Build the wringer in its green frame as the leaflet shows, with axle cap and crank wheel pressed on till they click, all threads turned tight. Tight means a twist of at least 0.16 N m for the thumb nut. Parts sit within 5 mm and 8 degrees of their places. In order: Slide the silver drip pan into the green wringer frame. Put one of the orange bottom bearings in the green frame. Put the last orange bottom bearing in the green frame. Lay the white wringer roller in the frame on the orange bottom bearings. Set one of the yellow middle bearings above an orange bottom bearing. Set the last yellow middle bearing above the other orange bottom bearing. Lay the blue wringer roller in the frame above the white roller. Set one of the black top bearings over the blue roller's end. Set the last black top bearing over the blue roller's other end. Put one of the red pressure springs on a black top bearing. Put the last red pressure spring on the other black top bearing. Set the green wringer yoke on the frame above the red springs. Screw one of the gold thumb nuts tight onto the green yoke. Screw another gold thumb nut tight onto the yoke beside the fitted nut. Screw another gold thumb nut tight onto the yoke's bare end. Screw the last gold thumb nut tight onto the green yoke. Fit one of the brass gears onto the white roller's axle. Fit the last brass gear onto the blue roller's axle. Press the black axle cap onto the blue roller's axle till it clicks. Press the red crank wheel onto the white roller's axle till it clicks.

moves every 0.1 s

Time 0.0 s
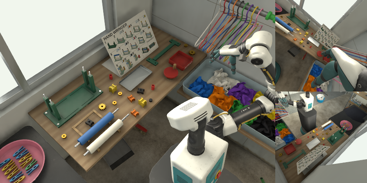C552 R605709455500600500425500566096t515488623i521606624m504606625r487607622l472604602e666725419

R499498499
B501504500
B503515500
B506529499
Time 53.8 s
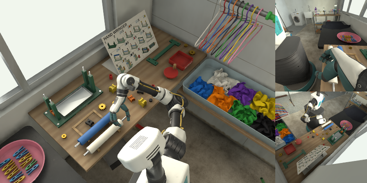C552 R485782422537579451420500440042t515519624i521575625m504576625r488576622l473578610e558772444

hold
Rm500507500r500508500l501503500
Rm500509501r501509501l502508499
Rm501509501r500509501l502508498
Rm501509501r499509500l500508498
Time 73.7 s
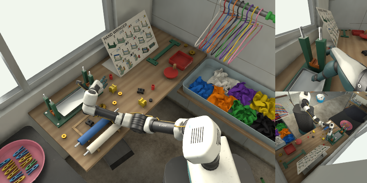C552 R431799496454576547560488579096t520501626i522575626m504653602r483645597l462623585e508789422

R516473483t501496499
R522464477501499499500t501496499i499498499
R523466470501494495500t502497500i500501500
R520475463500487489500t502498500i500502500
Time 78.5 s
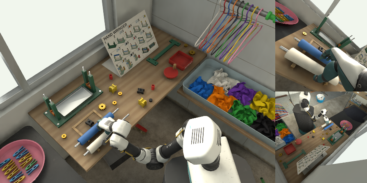C552 R460798414490599509426486566065t515506625i521582625m504591625r487589622l472592608e527817384

Rt500506499m500489500r500495500l501490502
Rt500502500i500497500m500499500r500496500
Rt500502500i501500500m499498500r500498500
Rt500506500i500497500
Rt500502500i500501500m500498500
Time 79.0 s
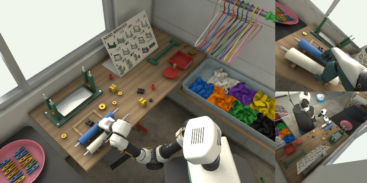C552 R460798414490599509426486566056t515511624i521581625m504583625r487583622l473585609e527817384

Rm500499500
Ri500502500
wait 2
R501506499
R500514500500499500500
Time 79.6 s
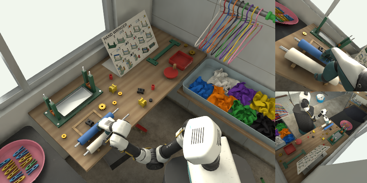C552 R459799414489599509426486566056t515512624i521582625m504583625r487583622l473585609e528818384

R500518500
R501516500
R501513499
R501510498
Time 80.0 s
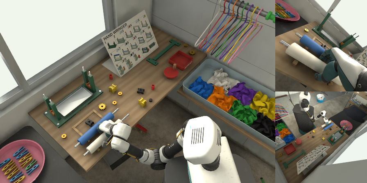C552 R459806414490599509425487565056t515512624i521582625m504583625r487583622l473585609e534821385

hold
hold
hold
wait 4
Rt500512500i500488500m500488500r500488500l500489500
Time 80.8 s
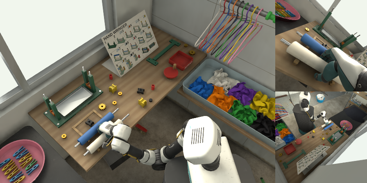C552 R459808414490599509426486565055t515512624i521582625m504582625r487583622l473584609e535821385

hold
Rt500507500i500493500m500493500r500493500l500494500
R501499499t501510498i500496499m500499499r500498500l500497500
Rt502526493i500489497m500496498r500496499
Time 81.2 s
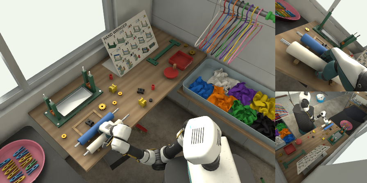C552 R459808414490599509425486565038t515521624i521573625m504574625r487574622l473574609e535821385

Rt504540485i499480494m501491497r501494499
R501492499l500498500
R501481499t504539484i499477493m501487497r501493499
R497467499501500501500
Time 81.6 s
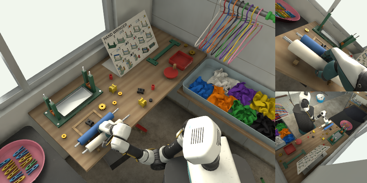C552 R459804414490599509425487565035t517523624i520573625m504573625r488573622l473572609e534821385

R490453497502499502500t502537486i500477494m500488497l500498500
R479448493502498502500t500534488i500479495m500490497
R469449491501497502500t499530490i500482496m500491498r500495499
R462452490501496501500t498526492i500485496m500493498
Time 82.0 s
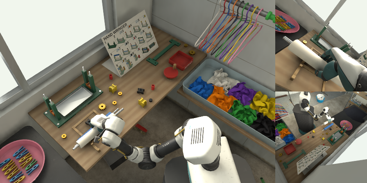C552 R449785412487599510424484562035t517522624i521573626m504573625r487572622l473571609e517809381

R459454490500495500500t498522494i500487497m500494498r500496499
R458453489500495500500t497519495i500489497m500495498
R459454489499495500500t497518496i500490498m500496499r500497499
R463459489499496500500
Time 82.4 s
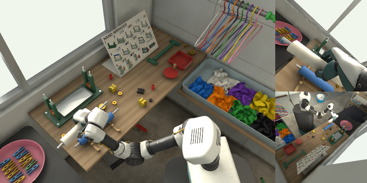C552 R431768407488599509419485557037t515521625i521572625m504572625r487573622l473572609e501791380

R470465492499497500500t499523494i500488498m501495499
R481476494499497500500t500526492i499488497m501494498
R493487497i499487497
Rr501496499
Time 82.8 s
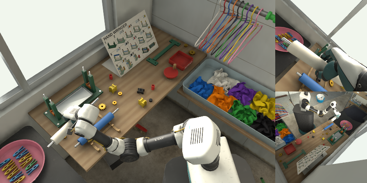C552 R424760406489599507417486555036t515521624i521572625m504572625r487573622l473572609e495780379

Rt500528492i500486497m500493498
Rt500529491i500485496l501499500
hold
R501497499t500528491i500486496
Rt500527492i500487497
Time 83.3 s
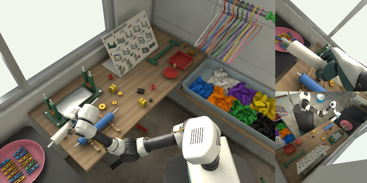C552 R424761406488599507417486555036t515521624i521572625m504572625r488573622l473572609e495780379

hold
hold
B501496495
B504486482
Rt500526493i499487497m500494499l500500499 B508473464
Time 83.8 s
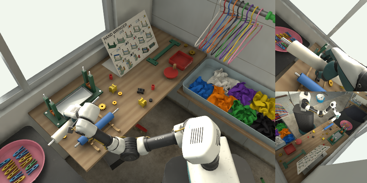C552 R425760410488599508419486556036t515521624i522572625m504572625r488573622l473572609e495780384

B510461449
B512454441
B512453439
Rt500524493i500488497r500497499l500499501 B510459447
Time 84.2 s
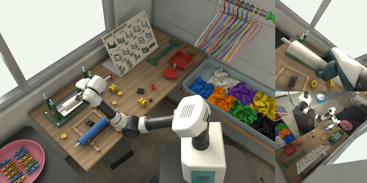C552 R433761457490599509429486569036t515521624i521572625m504572625r488573622l473572609e498780417

B507469460
B504484479
Rm500494498
hold
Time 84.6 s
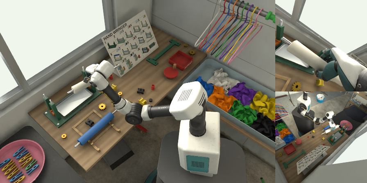C552 R440761476490599510435486574036t515522624i521572625m504573625r487573621l473572610e501780431

Rt500525493i499487497m500493498
hold
hold
hold
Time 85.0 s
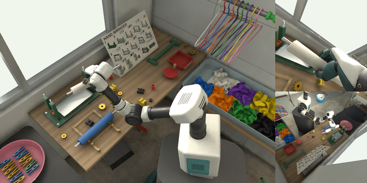C552 R440761476491599510435486574036t515522624i520572625m504572625r487573621l473572610e501780432

hold
hold
hold
hold
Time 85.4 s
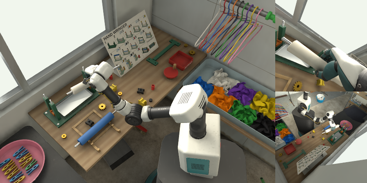C552 R440761475490599510435486574036t515522624i520572625m504572625r487573621l473572610e501780432

R487493499501499499500
R471489498502497499500
R457486497502496498500
R449485498502495498500
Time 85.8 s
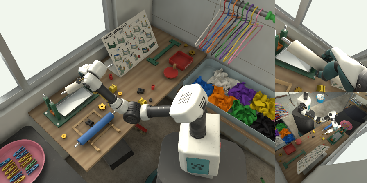C552 R429758475492599512432486572036t515522624i520572625m503572625r487573621l473572610e498772431

R449489500502494499500
R453497501500494501500
R458503502499494502500
R469511503499495502500
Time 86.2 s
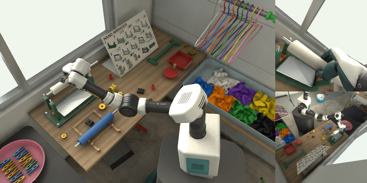C552 R409758476492599511426487566036t515522624i520572625m503572625r487573621l473572610e494756431

R482518502
R493515500500498501500
R498504499500499501500
hold
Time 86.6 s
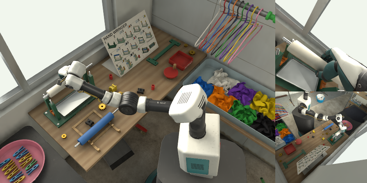C552 R403764477491599510424487563036t515522624i520572625m503572625r487573621l473572610e494755432

hold
hold
hold
Rt499526493i500487497m501493498l499500500
hold
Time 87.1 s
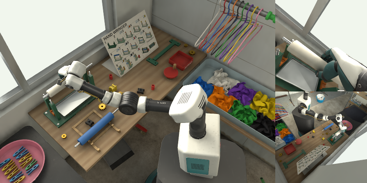C552 R403764477491599510424486564036t515522624i520572625m504572625r487573621l473572610e494755432

hold
Ri500487497l500498500
hold
R503496498
hold
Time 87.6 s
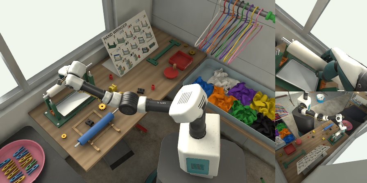C552 R403764477491599510424486564036t514521624i521572625m504572625r487573621l472572610e494755432

hold
hold
R502495498
R503497497501501500500
R503508497
